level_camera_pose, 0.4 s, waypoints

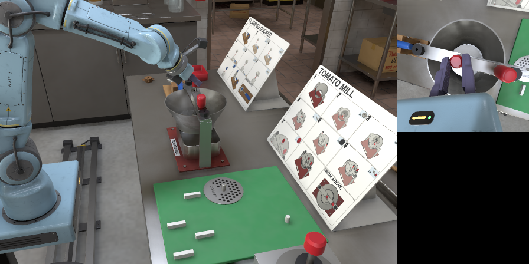R -4 421 958, 57 72 41, 58 0 -81, 21. Base. Camera 660, 0 53 85, 100 0 0
R499605490557572541558500419021 B500500500

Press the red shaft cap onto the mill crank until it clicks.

R499608490557572540557501418011
